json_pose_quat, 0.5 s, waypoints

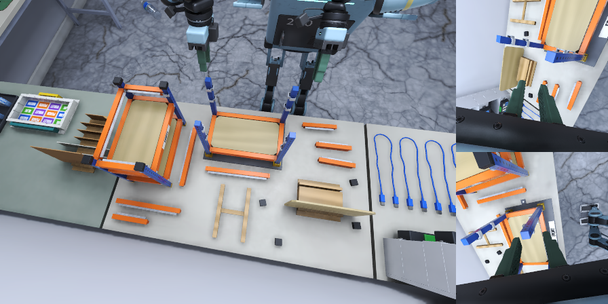R 405 -336 330, 21 0 -98, -98 -2 -21, 36. L 413 1 332, 64 0 -77, -77 -1 -64, 22. Base. Camera 857 -158 834, -33 -10 -94, -18 98 -5
{"right": {"position": [0.405, -0.336, 0.330], "rotation": [0.075, -0.709, 0.697, -0.073], "gripper": 0.036}, "left": {"position": [0.413, 0.001, 0.332], "rotation": [0.240, -0.669, 0.661, -0.240], "gripper": 0.022}, "base": [0.000, 0.000, 0.000]}

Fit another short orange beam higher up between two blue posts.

{"right": {"position": [0.405, -0.337, 0.330]}, "left": {"position": [0.413, 0.000, 0.332], "rotation": [0.241, -0.669, 0.661, -0.240]}, "base": [-0.001, 0.042, -0.001]}
